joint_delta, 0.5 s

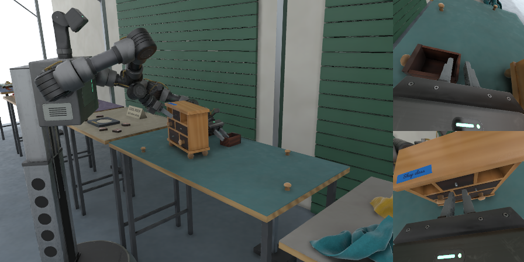R joints 115 -12 -118 119 -65 -42 19, 500 70 205, 70 31 -64, 40 -92 0, 18. L joints 70 19 -96 38 -13 28 -110, 791 139 48, 52 -70 -50, -80 -59 0, 26. Torso joints 783. Base. Camera 528 -1537 574, 6 96 -27, 100 -8 -3

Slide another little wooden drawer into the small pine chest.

R500501500500501499499500 L498482497469502512500474
